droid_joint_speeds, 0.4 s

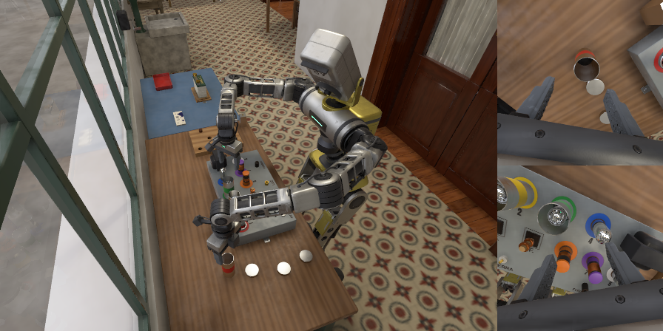R joints 94 30 -89 97 -86 92 35, 446 -92 195, 0 0 -100, 54 -84 0, 67. L joints 104 29 -121 55 -66 78 -35, 585 269 162, 0 0 -100, -82 -57 0, 68. Torso joints 437. Base. Camera 697 768 1020, -27 -68 -69, -92 38 -2

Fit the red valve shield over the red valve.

[0.03, 0.78, -0.02, 0.66, 0.02, -0.01, 0.17, 0.42, -0.12, -0.05, -0.02, 0.03, -0.02, -0.15, 0.15, 0.38, 0.003, 0.000, 0.000, 0.000]
